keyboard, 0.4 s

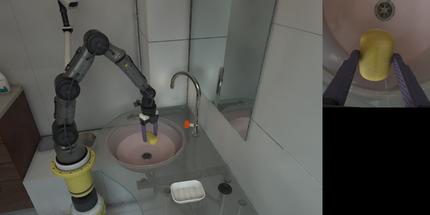R -66 648 841, 0 100 1, 75 0 66, 54. Camera 1516, -1 50 86, 100 2 0

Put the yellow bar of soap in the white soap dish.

> d36 r20 s74 q16 x6
